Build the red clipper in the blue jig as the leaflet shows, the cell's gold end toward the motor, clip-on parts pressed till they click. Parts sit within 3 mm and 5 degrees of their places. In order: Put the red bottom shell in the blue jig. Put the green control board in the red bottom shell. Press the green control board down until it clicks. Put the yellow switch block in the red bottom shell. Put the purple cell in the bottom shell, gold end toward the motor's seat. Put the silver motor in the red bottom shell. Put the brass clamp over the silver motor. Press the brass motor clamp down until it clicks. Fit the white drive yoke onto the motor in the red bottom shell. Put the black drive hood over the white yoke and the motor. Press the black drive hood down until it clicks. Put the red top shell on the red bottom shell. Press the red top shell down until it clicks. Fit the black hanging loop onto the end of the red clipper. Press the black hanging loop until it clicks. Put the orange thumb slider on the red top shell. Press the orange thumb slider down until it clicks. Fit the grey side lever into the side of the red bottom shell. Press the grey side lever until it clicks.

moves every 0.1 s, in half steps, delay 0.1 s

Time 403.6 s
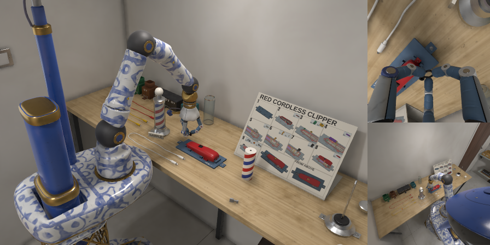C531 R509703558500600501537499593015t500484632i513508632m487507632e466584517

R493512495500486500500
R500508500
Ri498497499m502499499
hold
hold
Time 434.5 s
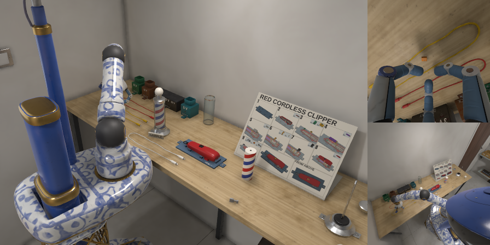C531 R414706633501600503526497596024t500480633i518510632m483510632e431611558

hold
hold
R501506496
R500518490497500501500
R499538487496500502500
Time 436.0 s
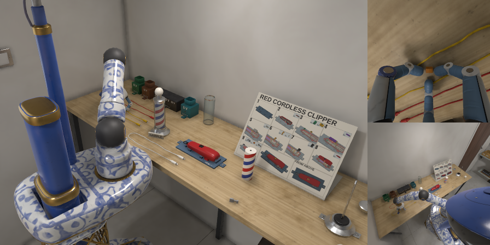C531 R414716630500600501525499597024t500480633i518510632m483510632e431615561

hold
hold
hold
hold
hold
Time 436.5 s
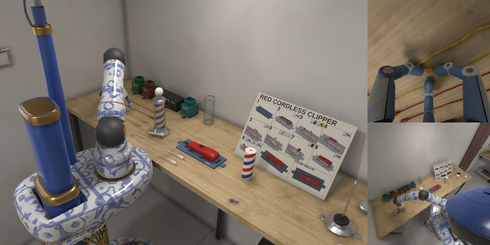C531 R414716630500600501525499597024t500480633i518510632m483510632e431615561

hold
hold
hold
hold
hold
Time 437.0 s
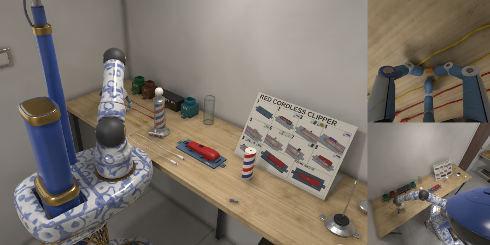C531 R414716630500600501525499597024t500480633i518510632m483510632e431615561

hold
hold
hold
hold
hold
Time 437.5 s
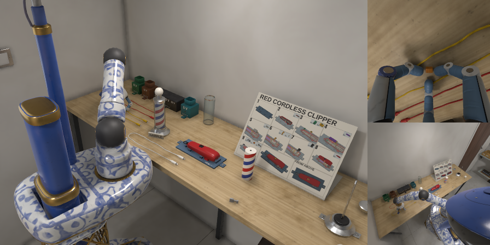C531 R414716630500600501525499597024t500480633i518510632m483510632e431615561

hold
hold
hold
hold
hold
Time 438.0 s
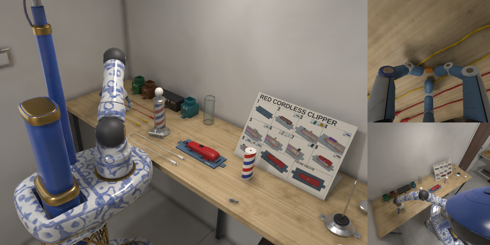C531 R414716630500600501525499597024t500480633i518510632m483510632e431615561

hold
hold
hold
hold
Rt500505500i496498500m504498500
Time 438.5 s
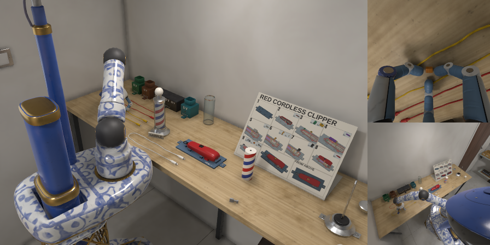C531 R414716630500600501525499597024t500480633i518510632m483510632e431615561

hold
Rt500505500i496498500m504498500
Rt500504500i496498500m504498500
Rt500500499i498499499m502499499
Rt500501498i497497497m502499498
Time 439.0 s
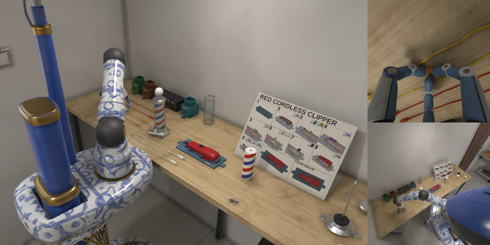C531 R414716630500600501525499597014t500485633i514509633m488507632e431615561

R500494500
R500480500t500503499i497496498m502498499
R507452500
R518420498498498499500
R549394495498496499500m501500500
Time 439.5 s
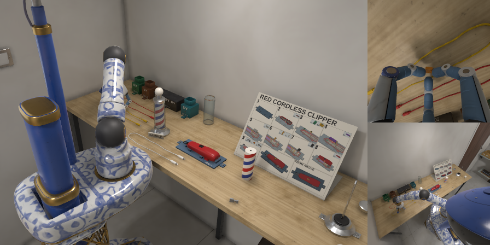C531 R415709631500600501525499597012t500485633i513509632m490505630e431612559

R589386493500492500500
R624382485499488502500
R641384478497486501500
R644402470498486499500
R640428462498486499500
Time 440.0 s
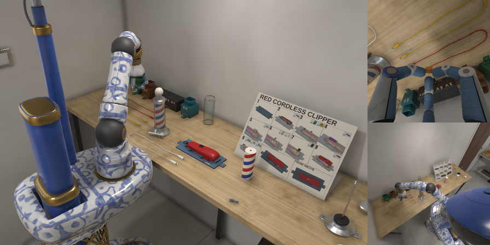C531 R443679627500600501516499599012t500485633i513509633m491505630e444599549

R633458455498486499500
R625482448498486499500
R619496439498486499500
R612500431498486499500
R605500424498486499500
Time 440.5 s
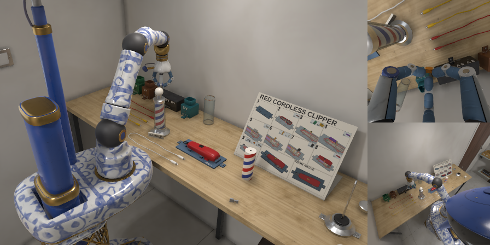C531 R478671614500600500502500600012t500485633i513509633m491505630e457592537

R599500415498486499500
R592500408498486499500
R585500401498486499500
R577502395500484500500
R572506387498484499500
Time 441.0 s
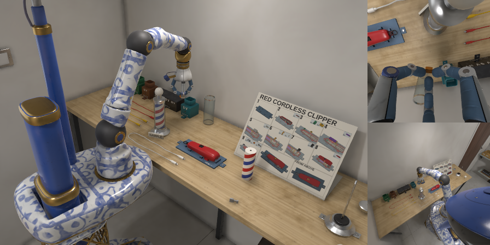C531 R503671590500600500489500599012t500485633i513509633m491505630e464586524

R567526381498486499500
R560554374497486501500
R553578366497486501500t500504498i498495498
R546594362498486499500
R535596378498488499500e526506484
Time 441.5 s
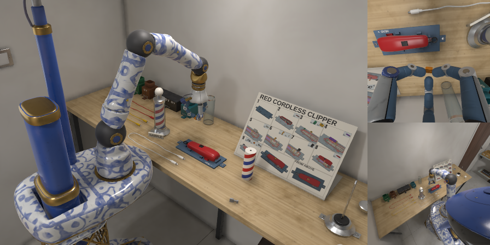C531 R520685556500600500475500597012t500485633i513509633m491505630e466582510

R524592405498492499500
R515570440498494499500
R506540473
R502518494
R500506500
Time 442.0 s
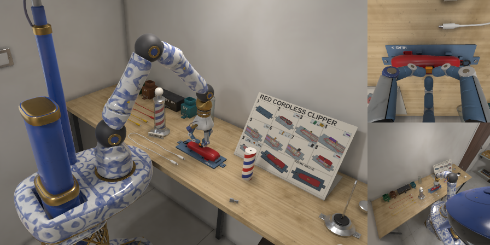C531 R525703537500600499470501595012t500485633i514508633m491505630e474585507

R500500500500500500500
hold
hold
hold
hold
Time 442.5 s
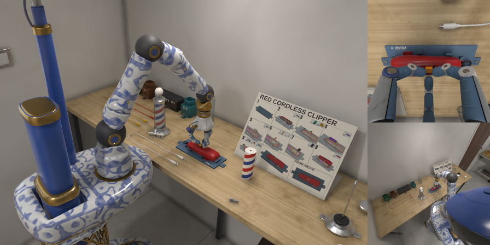C531 R525704537500600499470501595012t500485633i514508633m491505630e474585508

hold
hold
hold
hold
hold
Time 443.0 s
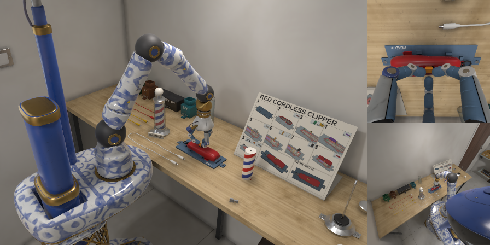C531 R525704538500600499470501595012t500485633i514508633m491505630e474585508

hold
hold
hold
hold
hold
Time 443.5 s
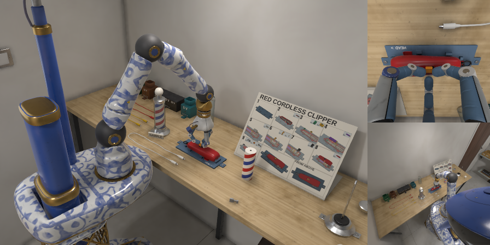C531 R525704538500600499470501595012t500485633i514508633m491505630e474585508

hold
hold
hold
hold
hold
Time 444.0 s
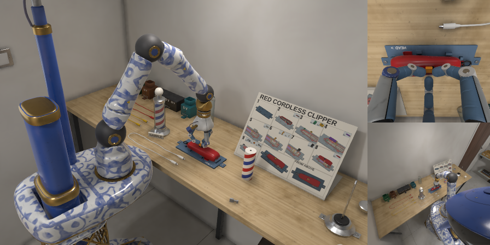C531 R525704538500600499470501595012t500485633i514508633m491505630e474585508

hold
hold
hold
hold
hold
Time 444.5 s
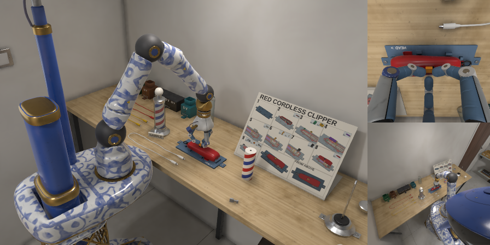C531 R525704538500600499470501595012t500485633i514508633m491505630e474585508

hold
hold
hold
hold
hold
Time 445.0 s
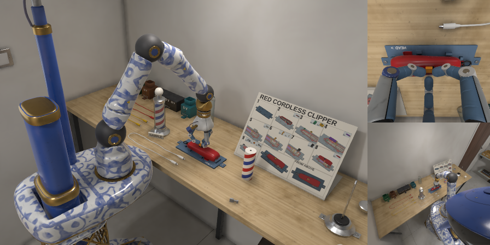C531 R525704538500600499470501595012t500485633i514508633m491505630e474585508

hold
hold
hold
hold
hold
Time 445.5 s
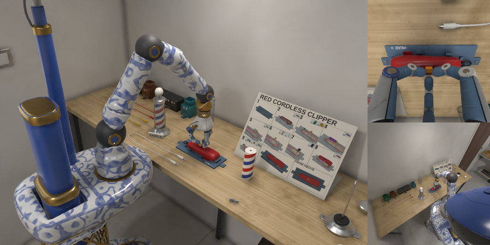C531 R525704538500600499470501595012t500485633i514508633m491505630e474585508

hold
Rt500503498i496495496
hold
hold
hold
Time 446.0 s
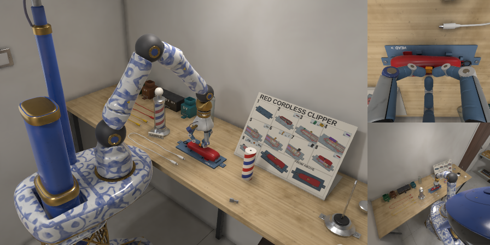C531 R525704538500600499470501595012t500485633i514508633m491505630e474585508

hold
hold
hold
hold
hold
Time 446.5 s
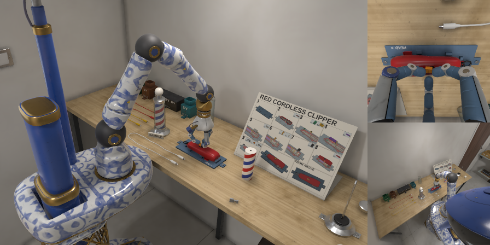C531 R525704538500600499470501595012t500485633i513508633m491505630e474585508

hold
R503500507500496500500
R505500511500494500500
R505502511499494497500
R503502507499494497500
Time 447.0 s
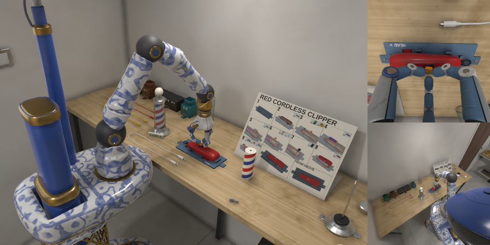C531 R525704539500600499467501594012t500485633i513508633m491505630e475585508

hold
hold
hold
R500500500501500503500
R500502500499500512500
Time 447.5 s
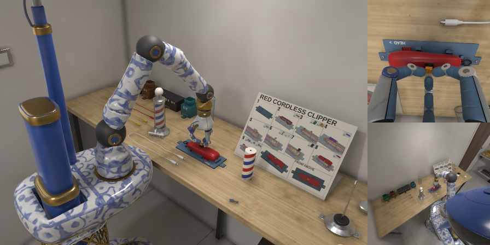C531 R526704540501600499465501594012t500485633i513508633m491505630e475586509

R501502498498502518500
R503504499498502513500
Ri497495497
R500504500
R500504500
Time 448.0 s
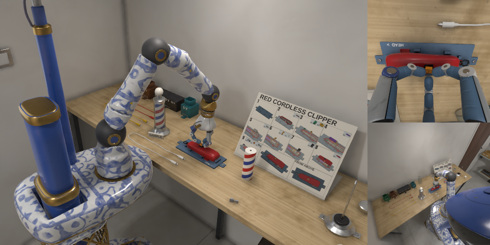C531 R525705540492600498466499594012t500485633i514508633m491505630e479588509

R503504499
hold
R500500500500500493500
R500500500501498488500
R497500501503498488500
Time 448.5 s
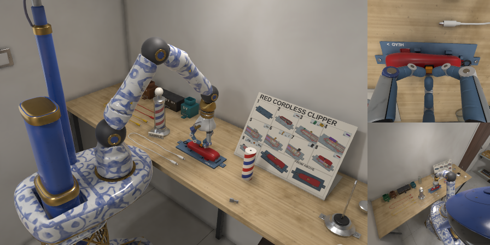C531 R526705540495600498466500594012t500485633i514508633m491505630e479588509

R498502499502500489500
hold
R500500500499500504500
hold
hold
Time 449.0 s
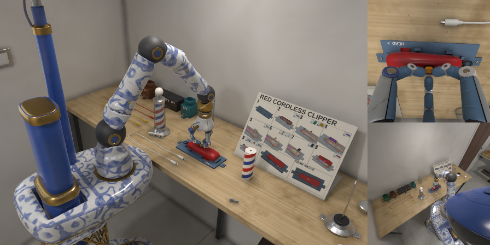C531 R526705540498600499465501594012t500485633i514508633m491505630e476586509

R500500500
hold
hold
hold
hold
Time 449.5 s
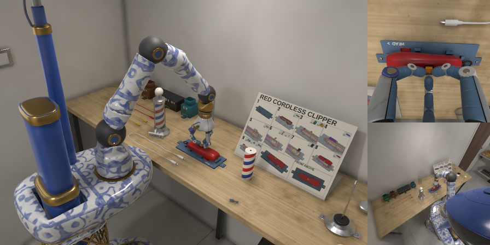C531 R526705539498600499465500594012t500485633i514508633m491505630e477587509

R502500501498506499500
R503500499498510499500
hold
hold
R500500500
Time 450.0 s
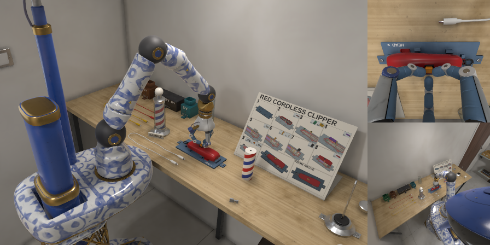C531 R526705539498600498469501595012t500485633i514508633m491505630e477587510

hold
hold
Rt500501499i498497498
Rt500501500i500499500
Rt500499500i501500500m499500500
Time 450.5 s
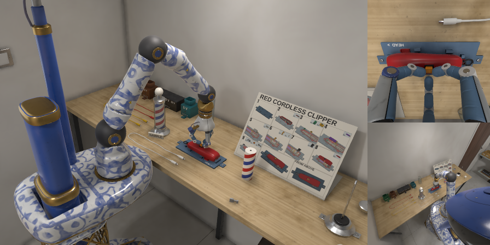C531 R526705539498600498469501595012t500485633i514508633m491505630e477587510

Rt500498500i502501500m498501500
Rt500497500i502502500m497502500
Rt500497500i503502500m497502500
Rt500493500i507504500m491505501
Rt500488500i511506500m487508502
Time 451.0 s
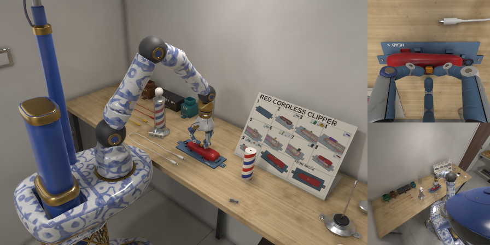C531 R526705539498600498469501595019t500481633i517510633m488507630e477587510

Rt500486503i514508505m483510506
Rt500486508i515509512m483510512
Rt500488511m487507512
hold
Rt500493505
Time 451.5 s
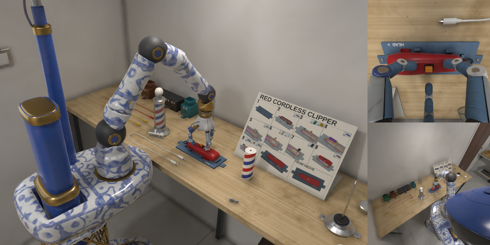C531 R526705540499600498469501595062t500465641i536521644m465520643e477587510

R501506498502500501500t500492502
Rt500492501
Rt500490501
R501500496t500488502
R501488496t500488503
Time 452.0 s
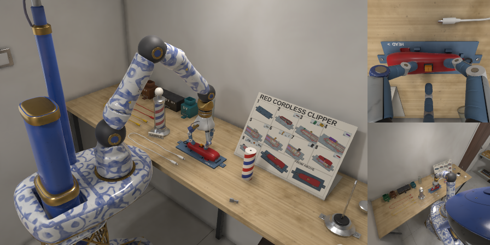C531 R526705540499600498469501595064t500465641i537521645m464521645e476587510

R500478500t500490503
R498476503t500499502
R497482505t500502501
R495490507t500503501
R494498508t500502500
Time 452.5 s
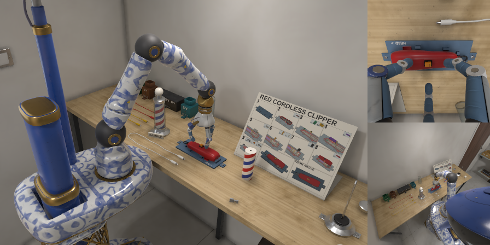C531 R526700540499600499469501595070t500456644i537521645m464521645e474585508

R493500510501500498500
R494500513
R494500513
R495500511
R493500510
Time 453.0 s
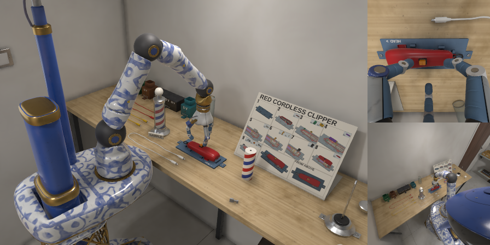C531 R524700543499600499469501595069t500457644i537521645m464521645e473585509

R493500510
R494500513501500498500
R494500513
R493498510
R495498511
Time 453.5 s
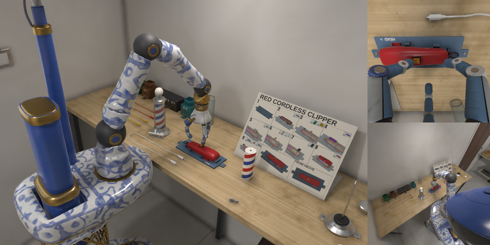C531 R522700546500600500469500595069t500457644i537521645m464521645e472585510

R496500509
R495502507
R498504503
R499508502
R500510500
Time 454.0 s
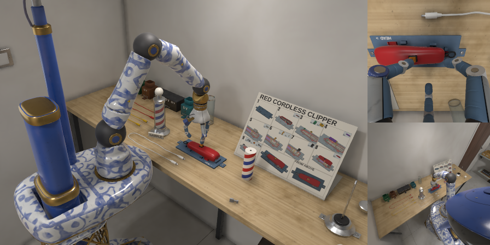C531 R521701548500600500469500595069t500457644i537521645m464521645e472585511

R500512500
R500514500
R500516500t500500501
R499520502503500499500
R499522502
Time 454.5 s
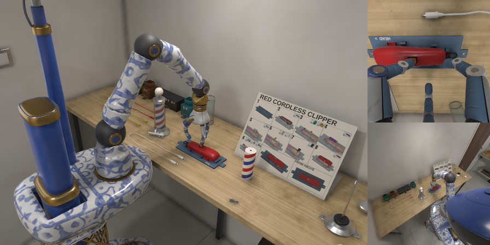C531 R521702548501600498469502595068t500458643i537521645m464521645e473585512

hold
Rt500499503
hold
hold
hold
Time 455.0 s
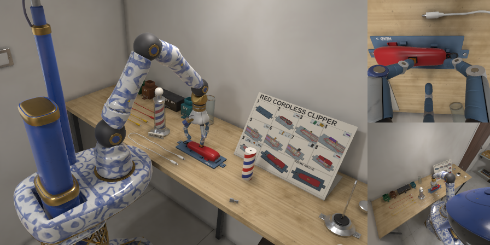C531 R521702548502600497470504595068t500458644i537521645m464521645e472585512

hold
R500508500t500496505i502501502m498502502
R500496500t500495505
R504484491t500495504m498501501
R510476475505498503500t500495502
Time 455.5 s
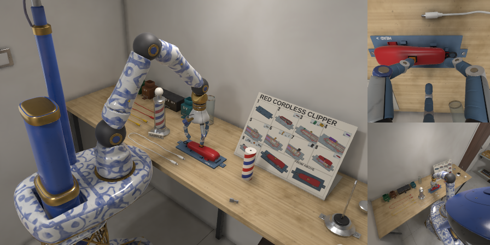C531 R521701548501600498469502595073t500456648i539523646m462523647e472585512

R521478449503494502500t500500499
R531490422503492499500t500502498
R542498396502490501500t500502498
R547500382500488500500
R550500377500488500500
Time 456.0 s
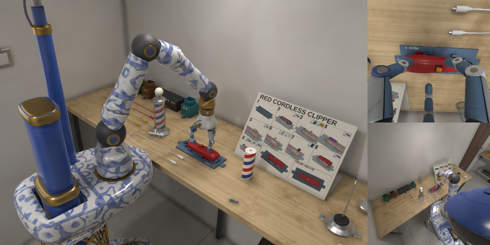C531 R529698528500600500463500593074t500455647i539523647m461522647e472583503

R549500376500488500500
R549500376498488499500
R548500377498488499500
R549500379498488499500
R549500379498488499500
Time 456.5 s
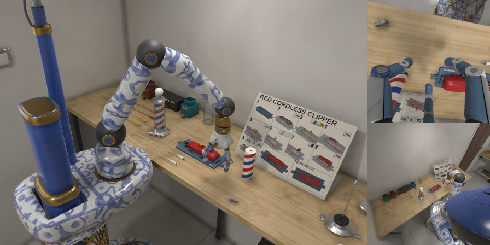C531 R543698495500600501453499588074t500455647i539523647m461522647e478584492

R548504380498488499500
R545510385500488500500
R537526407500490500500
R526540433498494499500
R515538464
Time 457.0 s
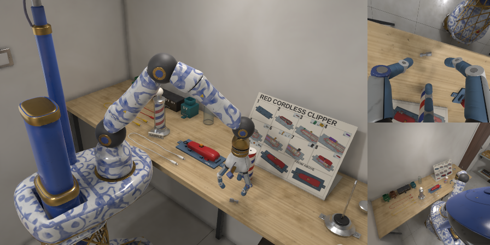C531 R554701467500600501444499583074t500455647i539523647m461522647e488591479

R506526487
R501512498
R499504502
hold
hold
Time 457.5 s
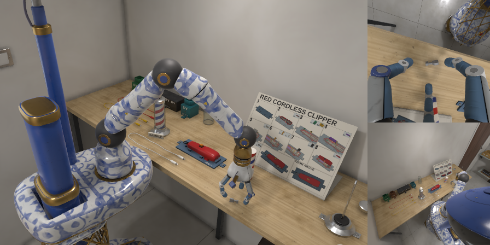C531 R555706463500600500444500583074t500455647i539523647m461522647e492595476

hold
hold
hold
hold
hold
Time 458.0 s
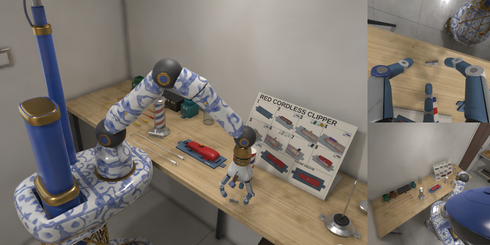C531 R555706464500600500444500583074t500455647i539523647m461522647e492595476

hold
hold
hold
hold
hold
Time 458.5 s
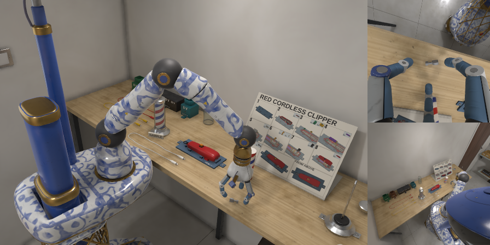C531 R555706464500600500444500583074t500455647i539523647m461522647e491595476

hold
hold
hold
hold
hold
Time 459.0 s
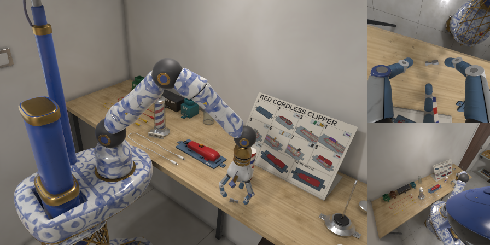C531 R555706464500600500444500583074t500455647i539523647m461522647e491595476

hold
hold
hold
hold
hold
